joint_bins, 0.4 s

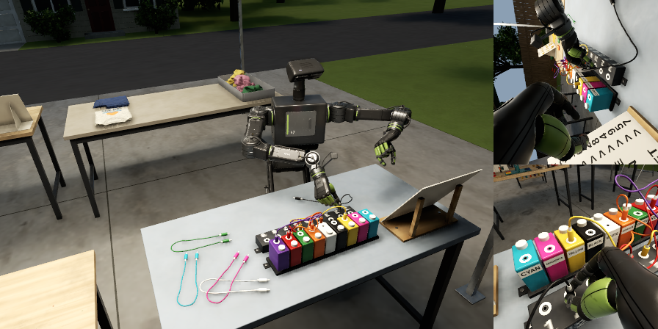R joints 85 15 -91 82 39 -58 122, 634 65 88, 26 60 -76, 91 -42 -1, 1, tips 15 35 124, 16 57 126, 6 44 64, -10 42 57, -22 42 51. L joints 89 72 -70 105 100 -53 -66, 541 296 226, 71 9 -70, -14 99 0, 13, tips 15 -27 124, 15 -67 125, 6 -44 74, -10 -40 66, -22 -39 60. Torso joints 358. Base. Camera 1755 -349 935, -87 3 -49, 5 100 -4

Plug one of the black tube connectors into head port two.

125 122 128 113 128 135 123 0 127 126 129 127 131 129 128 129 127 128 129 128 128 128 128 129 128 128 128 128 128 128 35 128 128 128 128 128 128 128 128 128 128 128 128 128 128 128 127 128 128 128
